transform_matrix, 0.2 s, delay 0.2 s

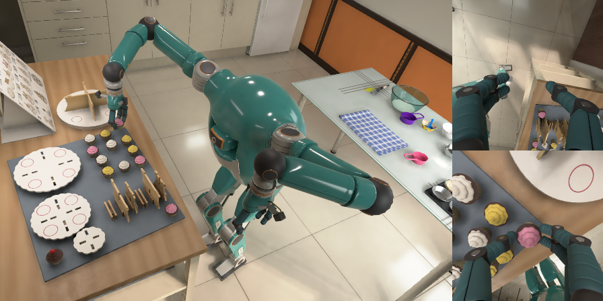R 406 -360 62, 1 0 -100, -74 -67 -1, 37, tips 0 -27 146, 12 27 146, -12 27 146. L 340 377 221, 0 1 -100, 100 0 0, 59, tips 0 39 146, 12 -38 146, -12 -38 146. Base. Camera 789 691 981, -51 -52 -69, -79 59 13
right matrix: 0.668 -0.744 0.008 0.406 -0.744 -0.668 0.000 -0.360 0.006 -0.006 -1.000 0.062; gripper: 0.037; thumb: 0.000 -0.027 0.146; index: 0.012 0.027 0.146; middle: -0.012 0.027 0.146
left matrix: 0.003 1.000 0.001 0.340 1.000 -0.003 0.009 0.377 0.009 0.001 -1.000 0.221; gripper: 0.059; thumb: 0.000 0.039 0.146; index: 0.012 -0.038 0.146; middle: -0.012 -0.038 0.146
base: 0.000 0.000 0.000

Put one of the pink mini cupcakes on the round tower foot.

right matrix: 0.560 -0.829 0.004 0.398 -0.829 -0.560 0.001 -0.450 0.001 -0.004 -1.000 0.071; gripper: 0.021; thumb: 0.000 -0.024 0.144; index: 0.012 0.024 0.146; middle: -0.012 0.025 0.146
left gripper: 0.060; thumb: 0.000 0.040 0.146
